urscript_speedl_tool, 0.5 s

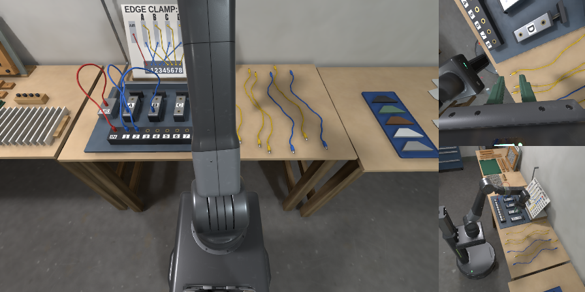R -1 429 631, -4 96 -29, 36 28 89, 26. Base. Head 0 55. Camera 1514, 0 82 57, 100 0 0

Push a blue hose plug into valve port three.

speedl(in_tool([-0.227, 0.040, 0.063, 0.10, -0.14, 0.49]), a=5)
rq_move(194)
set_base([0.000, 0.000, 0.000])
set_head([0.00, 0.00])
